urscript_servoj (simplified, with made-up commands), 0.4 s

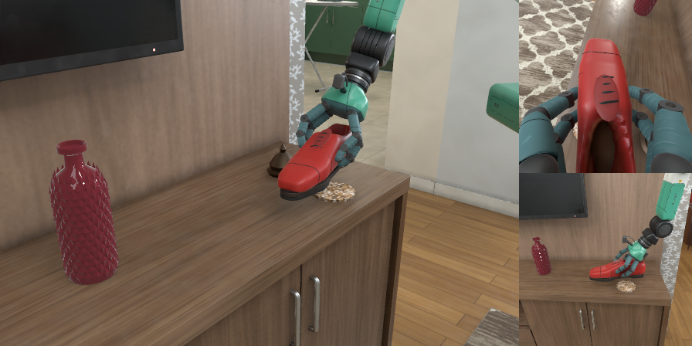R joints 8 41 125 113 34 -84, 567 57 880, 48 45 -75, 80 -58 16, 63, tips 18 -42 147, 18 37 146, -18 35 146, -18 -41 147. Torso joints 792. Camera 736 998 1231, -4 -92 -39, -100 5 -2
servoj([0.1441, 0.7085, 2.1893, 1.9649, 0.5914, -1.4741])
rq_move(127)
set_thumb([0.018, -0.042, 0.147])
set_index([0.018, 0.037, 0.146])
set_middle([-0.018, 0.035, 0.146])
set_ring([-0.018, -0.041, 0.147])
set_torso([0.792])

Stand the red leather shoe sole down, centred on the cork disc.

servoj([0.1582, 0.7097, 2.2112, 1.9810, 0.6034, -1.5052])
rq_move(156)
set_thumb([0.018, -0.025, 0.144])
set_index([0.018, 0.010, 0.139])
set_middle([-0.018, 0.009, 0.139])
set_ring([-0.018, -0.008, 0.139])
